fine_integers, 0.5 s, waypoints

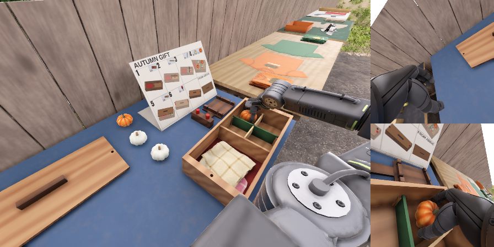R 329 -606 53, 2 -2 -100, 75 -66 3, 63, tips 14 3 105, 20 78 106, 5 79 106, -8 36 47, -18 36 42. L 282 457 192, 0 0 -100, -92 -40 0, 44, tips 13 -11 105, 17 -67 105, 3 -68 105, -11 -68 102, -24 -70 92. Base. Head -40 43. Camera 114 -54 487, 56 -47 -68, -64 -76 0
32859,-60630,5328,28341,12839,209,6277,1363,326,10511,1978,7837,10582,504,7887,10553,-809,3605,4679,-1848,3551,4238,28153,45719,19222,-26227,17268,23,4432,1272,-1082,10453,1750,-6737,10540,301,-6811,10523,-1070,-6798,10199,-2363,-6995,9208,0,0,0,-7009,7489

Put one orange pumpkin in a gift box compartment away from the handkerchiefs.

32867,-60569,4050,28339,12838,214,4784,1263,1626,10511,1905,7263,10638,526,7218,10537,-820,3580,4669,-1823,3553,4231,28136,45731,19223,-26238,17274,21,4456,1282,-1063,10453,1745,-6716,10541,305,-6783,10524,-1068,-6814,10200,-2353,-6995,9208,-14,-13,0,-7004,7490
